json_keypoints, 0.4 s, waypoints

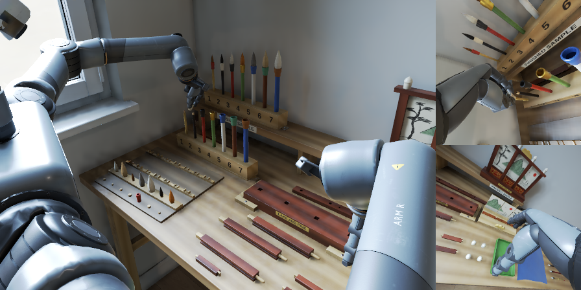R 539 -279 262, 0 0 -100, 100 0 0, 96, tips 17 -13 122, 29 106 123, 6 107 125, -18 107 121. L 604 554 211, -18 32 -93, -84 -55 -2, 6, tips 16 -35 123, 25 -59 125, 6 -57 124, -14 -43 56. Base. Camera 113 -542 711, 41 77 -49, 87 -49 -5
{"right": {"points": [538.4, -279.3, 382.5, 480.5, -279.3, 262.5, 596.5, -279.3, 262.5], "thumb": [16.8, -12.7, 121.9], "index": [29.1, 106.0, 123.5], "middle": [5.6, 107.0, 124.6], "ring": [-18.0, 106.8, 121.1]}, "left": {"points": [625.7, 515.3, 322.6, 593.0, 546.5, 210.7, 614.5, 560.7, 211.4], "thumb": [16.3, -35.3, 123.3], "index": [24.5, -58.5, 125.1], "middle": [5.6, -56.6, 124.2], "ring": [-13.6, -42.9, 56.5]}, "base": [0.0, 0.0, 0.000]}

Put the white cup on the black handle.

{"right": {"points": [538.2, -279.5, 382.4, 480.1, -279.4, 262.5, 596.1, -279.4, 262.4]}, "left": {"points": [647.0, 520.4, 316.0, 617.8, 554.7, 204.3, 634.6, 565.5, 205.1], "thumb": [18.7, -49.6, 118.9], "index": [23.5, -49.5, 122.1], "middle": [5.6, -50.9, 121.3], "ring": [-13.5, -42.7, 56.4]}}
